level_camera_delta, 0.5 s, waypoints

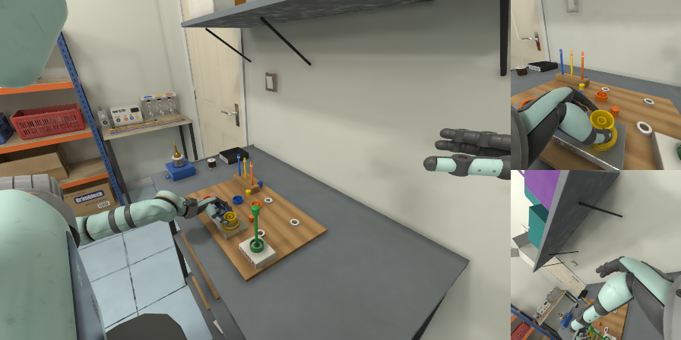R 186 96 210, -74 5 67, 67 6 74, 81, tips 13 -10 103, 18 89 104, 3 90 105. L -105 486 587, 76 63 -14, -22 5 -97, 22, tips 12 -17 104, 13 -64 105, 5 -38 52. Base. Camera 548, -2 48 88, 100 3 0

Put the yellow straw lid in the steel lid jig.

R500500500 L500518500501500499485t500483496i502517497m500500500 B500500500
